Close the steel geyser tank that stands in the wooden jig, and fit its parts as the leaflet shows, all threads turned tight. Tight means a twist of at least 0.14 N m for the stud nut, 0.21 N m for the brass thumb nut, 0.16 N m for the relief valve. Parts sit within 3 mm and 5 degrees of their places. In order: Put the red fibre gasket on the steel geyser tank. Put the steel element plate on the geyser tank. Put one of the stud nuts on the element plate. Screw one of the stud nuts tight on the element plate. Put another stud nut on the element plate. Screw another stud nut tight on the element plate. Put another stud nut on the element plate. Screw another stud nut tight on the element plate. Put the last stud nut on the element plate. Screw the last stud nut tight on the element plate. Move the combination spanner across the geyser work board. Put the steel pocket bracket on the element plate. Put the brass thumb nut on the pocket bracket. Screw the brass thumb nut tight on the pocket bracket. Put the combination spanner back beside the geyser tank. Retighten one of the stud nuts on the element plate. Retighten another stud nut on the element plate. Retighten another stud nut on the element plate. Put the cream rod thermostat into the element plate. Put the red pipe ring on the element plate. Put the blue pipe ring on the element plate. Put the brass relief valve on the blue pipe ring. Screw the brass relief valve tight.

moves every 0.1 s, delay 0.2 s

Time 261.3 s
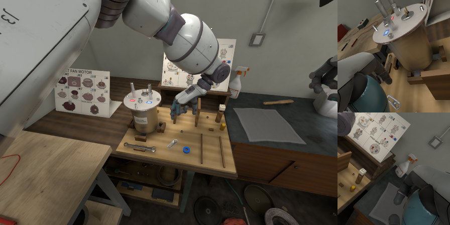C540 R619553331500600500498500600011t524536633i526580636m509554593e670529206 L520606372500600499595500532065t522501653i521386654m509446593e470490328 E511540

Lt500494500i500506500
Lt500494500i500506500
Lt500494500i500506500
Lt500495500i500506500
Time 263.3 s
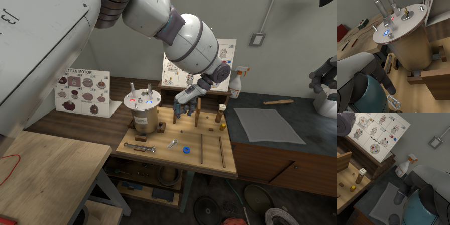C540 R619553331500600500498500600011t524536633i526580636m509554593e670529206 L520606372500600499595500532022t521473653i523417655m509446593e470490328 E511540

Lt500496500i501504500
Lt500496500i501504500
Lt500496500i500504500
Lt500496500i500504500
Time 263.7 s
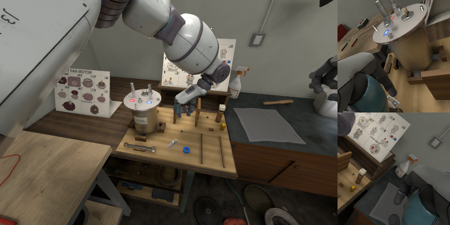C540 R619553331500600500498500600011t524536633i526580636m509554593e670529206 L520606372500600499595500532014t522468653i524422655m509446593e470490328 E511540

Lt500496500i500504500
Lt500496500i501504500
Lt500495500i501504500
Lt499495500i500504500
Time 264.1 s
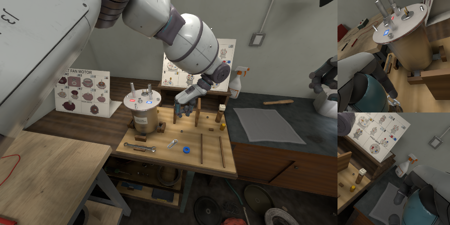C540 R619553331500600500498500600011t524536633i526580636m509554593e670529206 L520606372500600499595500532007t522463653i524427655m509446593e470490328 E511540

Lt500495500i500504500
Lt500495500i500504500
Lt500495500i501504500
Lt500495500
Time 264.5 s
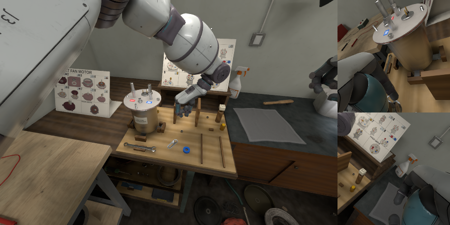C540 R619553331500600500498500600011t524536633i526580636m509554593e670529206 L520606372500600499595500532000t522457653i525432655m509446593e470490328 E511540

Lt500495500i500502500
L500499500500501500500t500495500
L499495500500503501500t500498499i500503499e495499500
L498491500500506501500t500494498i501508498m500500498e490497500
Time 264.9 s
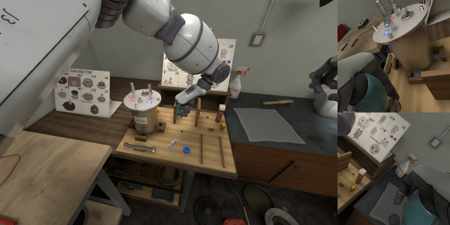C540 R619553331500600500498500600011t524536633i526580636m509554593e670529206 L520606372500600499595500531000t522452654i525434655m509446593e470490327 E511540

L498494500499510500500t500496499i501505499m500500496e486501503
L499498500499514500500e483505505
L499501500499516500500m500500496e481509507
L499501500499517500500t500496499i500501500m500500498e481510507
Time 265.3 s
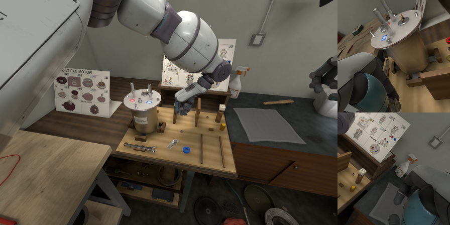C540 R619553331500600500498500600011t524536633i526580636m509554593e670529206 L519604372500600499598500521000t521452654i525436655m509445590e466490328 E511540

L499501500499518500500t500497499i500499500m500500501e480510507
L499501500499518500500t500496499i500501500m500500503e480511507
L499501500499517500500t501495499i501504499m500500501e481511506
L499502500499517499500m500500498
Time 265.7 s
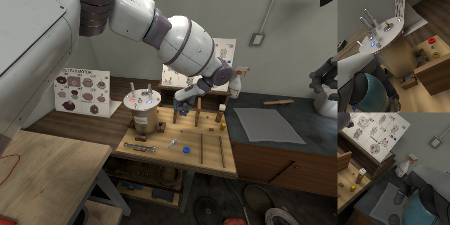C540 R619553331499600500498500600011t524536633i526580636m509554593e670529206 L519604372499600497600501495000t521451654i525434655m509446588e458494331 E511540

L499502500499517499500e483508504
L499500500499517499500t500498499i500502499m500500499e481510505
L499503500499517499500t500498499i500501500m500500502
L499502501499517499500t500498499m500500503
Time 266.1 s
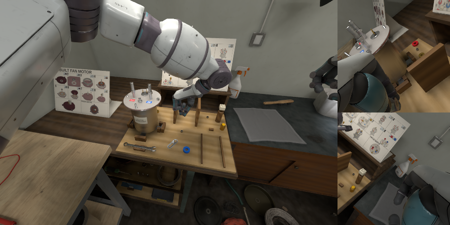C540 R619553331499600500498500600011t524536633i526580636m509554593e670529206 L518604372499600495594499467000t521451654i526435655m509445587e449499334 E511540

L499502500499517499500i500498500m500500504
L499502500499517499500t500496499i500501500
L498502500499518499500m500500501
L498502500499518499500
